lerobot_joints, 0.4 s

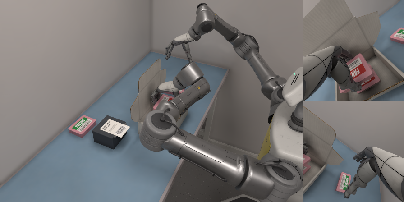R joints 81 73 -35 93 -102 97 -145, 614 -300 252, 0 0 -100, 100 0 0, 104, tips 9 -10 133, 25 112 135, 7 113 135, -11 113 131. L joints 102 33 -74 114 69 -93 102, 583 -87 128, 0 0 -100, -100 0 0, 79, tips 11 -3 134, 25 -98 135, 7 -98 135, -11 -98 131. Torso joints 497. Base. Camera 223 804 884, 35 -71 -61, -90 -44 0
{"right_j1.pos": 80.5, "right_j2.pos": 73.2, "right_j3.pos": -35.4, "right_j4.pos": 93.1, "right_j5.pos": -101.7, "right_j6.pos": 96.9, "right_j7.pos": -145.1, "right_grip.pos": 100, "right_thumb_x.pos": 8.8, "right_thumb_y.pos": -10.0, "right_thumb_z.pos": 133.1, "right_index_x.pos": 24.9, "right_index_y.pos": 112.2, "right_index_z.pos": 134.9, "right_middle_x.pos": 6.5, "right_middle_y.pos": 112.7, "right_middle_z.pos": 135.3, "right_ring_x.pos": -11.4, "right_ring_y.pos": 113.1, "right_ring_z.pos": 131.4, "left_j1.pos": 101.9, "left_j2.pos": 32.6, "left_j3.pos": -74.1, "left_j4.pos": 114.1, "left_j5.pos": 68.7, "left_j6.pos": -93.2, "left_j7.pos": 102.4, "left_grip.pos": 76, "left_thumb_x.pos": 10.8, "left_thumb_y.pos": -3.1, "left_thumb_z.pos": 133.6, "left_index_x.pos": 25.3, "left_index_y.pos": -97.8, "left_index_z.pos": 135.4, "left_middle_x.pos": 6.6, "left_middle_y.pos": -98.5, "left_middle_z.pos": 135.4, "left_ring_x.pos": -11.1, "left_ring_y.pos": -98.4, "left_ring_z.pos": 131.4, "t1.pos": 497.2, "forward.pos": 0.0, "left.pos": 0.0, "turn_left.pos": 0.0}

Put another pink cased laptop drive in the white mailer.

{"right_j1.pos": 80.6, "right_j2.pos": 73.1, "right_j3.pos": -35.4, "right_j4.pos": 93.1, "right_j5.pos": -101.7, "right_j6.pos": 97.0, "right_j7.pos": -145.1, "right_grip.pos": 100, "right_thumb_x.pos": 8.8, "right_thumb_y.pos": -9.9, "right_thumb_z.pos": 133.1, "right_index_x.pos": 24.9, "right_index_y.pos": 112.2, "right_index_z.pos": 134.9, "right_middle_x.pos": 6.5, "right_middle_y.pos": 112.7, "right_middle_z.pos": 135.4, "right_ring_x.pos": -11.4, "right_ring_y.pos": 113.0, "right_ring_z.pos": 131.4, "left_j1.pos": 100.6, "left_j2.pos": 32.3, "left_j3.pos": -75.1, "left_j4.pos": 114.7, "left_j5.pos": 67.0, "left_j6.pos": -92.8, "left_j7.pos": 103.1, "left_grip.pos": 62, "left_thumb_x.pos": 9.9, "left_thumb_y.pos": -25.2, "left_thumb_z.pos": 132.6, "left_index_x.pos": 24.7, "left_index_y.pos": -85.0, "left_index_z.pos": 135.4, "left_middle_x.pos": 6.5, "left_middle_y.pos": -92.6, "left_middle_z.pos": 134.5, "left_ring_x.pos": -11.1, "left_ring_y.pos": -95.2, "left_ring_z.pos": 131.5, "t1.pos": 497.2, "forward.pos": 0.1, "left.pos": 0.1, "turn_left.pos": 0.0}
